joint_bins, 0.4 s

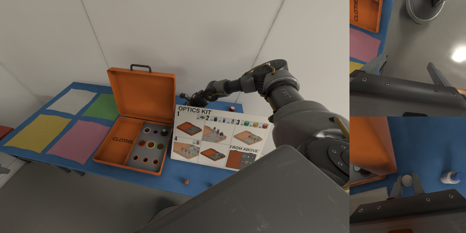R joints 82 48 -120 85 -19 5 -101, 612 -303 49, 37 45 -82, 77 -64 0, 24. L joints 147 51 -130 139 -70 27 -130, 361 340 345, 0 0 -100, -87 50 0, 110. Torso joints 789. Base. Head -26 49. Camera 121 -34 682, 59 -29 -75, -43 -90 0

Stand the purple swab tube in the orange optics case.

151 148 130 153 108 126 133 47 128 128 128 128 128 128 128 255 128 128 128 128 128 128
